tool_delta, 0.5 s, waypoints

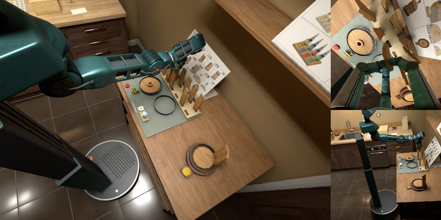R 146 709 692, -4 100 -2, 82 2 -57, 3, tips 0 -6 150, 14 8 153, -6 4 149. Base. Camera 925, 10 86 49, 99 -12 0

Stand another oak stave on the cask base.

R524361465511504463517t501518488i464483473m524486479 B500500500
